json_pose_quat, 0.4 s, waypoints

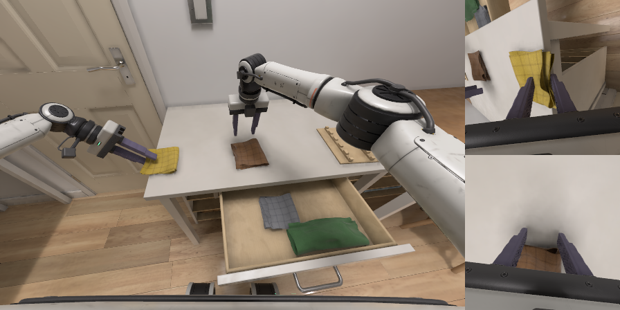R 650 -47 849, 18 2 -98, 14 -99 0, 63. L 521 309 820, 8 -64 -77, -11 76 -64, 34. Base. Head 0 48. Camera 149 0 1260, 67 0 -74, 0 -100 0
{"right": {"position": [0.650, -0.047, 0.849], "rotation": [0.006, -0.994, -0.071, -0.089], "gripper": 0.063}, "left": {"position": [0.521, 0.309, 0.820], "rotation": [0.021, -0.065, 0.937, -0.341], "gripper": 0.034}, "base": [0.000, 0.000, 0.000], "head": [0.002, 0.839]}

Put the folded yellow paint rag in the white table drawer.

{"right": {"rotation": [0.008, -0.993, -0.077, -0.087]}, "left": {"position": [0.521, 0.308, 0.820], "rotation": [0.022, -0.065, 0.937, -0.343], "gripper": 0.026}, "base": [-0.001, 0.000, 0.000]}
